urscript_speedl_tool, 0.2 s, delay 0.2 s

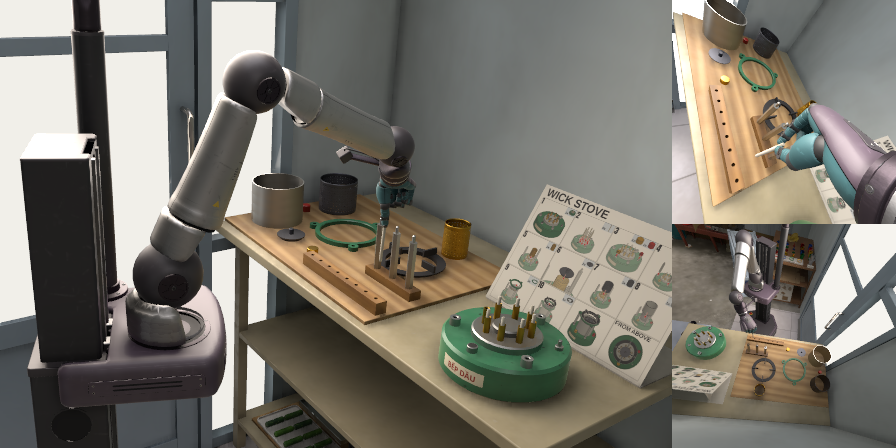R 144 567 1472, 1 100 6, 18 -6 98, 0, tips 15 38 124, 16 55 125, 7 45 63, -10 42 56, -22 41 51. Base. Camera 776, 2 37 93, 100 -6 0

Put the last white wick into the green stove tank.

speedl(in_tool([-0.196, -0.113, -0.042, 0.03, -0.03, 0.41]), a=5)
rq_move(255)
set_thumb([0.000, 0.000, 0.000])
set_index([0.000, 0.000, 0.000])
set_middle([0.000, 0.000, 0.000])
set_ring([0.000, 0.000, 0.000])
set_little([0.000, 0.000, 0.000])
set_base([0.000, 0.000, 0.00])
